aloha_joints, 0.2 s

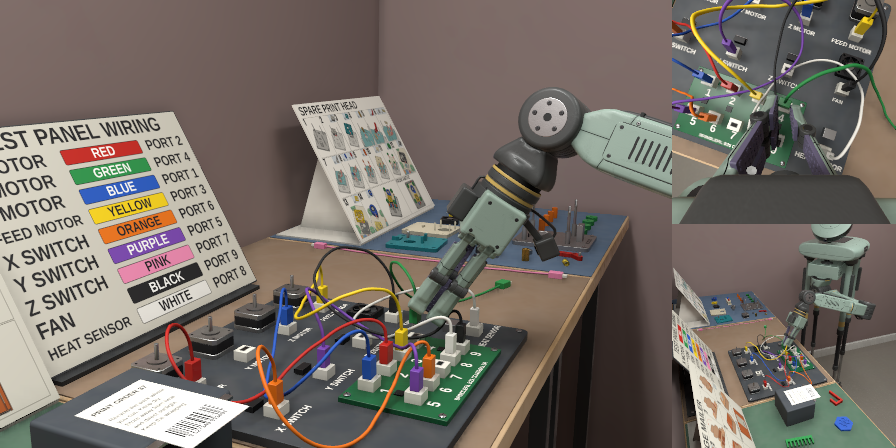R joints -66 90 72 117 -83 -78 -30, 763 19 923, 49 -19 -85, -36 -93 0, 15. Torso joints 600. Base. Camera 1065 800 1199, -23 -95 -22, -97 23 0
[-1.158, 1.574, 1.262, 2.041, -1.441, -1.358, -0.524, 0.12, 0.600, 0.000, 0.000, 0.000]

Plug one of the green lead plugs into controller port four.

[-1.156, 1.564, 1.273, 2.039, -1.436, -1.356, -0.520, 0.07, 0.600, 0.000, 0.000, 0.000]
